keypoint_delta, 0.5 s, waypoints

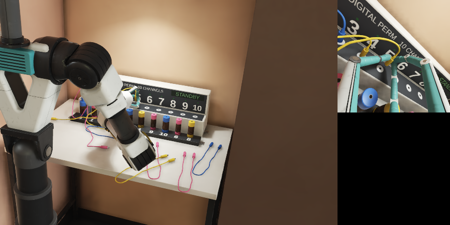R -106 720 1689, 30 25 92, 95 -20 -25, 4, tips 0 -15 197, 3 4 196, -5 4 198. Base. Camera 864, 3 43 90, 100 -8 0

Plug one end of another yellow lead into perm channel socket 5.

R498498500489503504511498498t500519493i483488491m522482487 B500499500
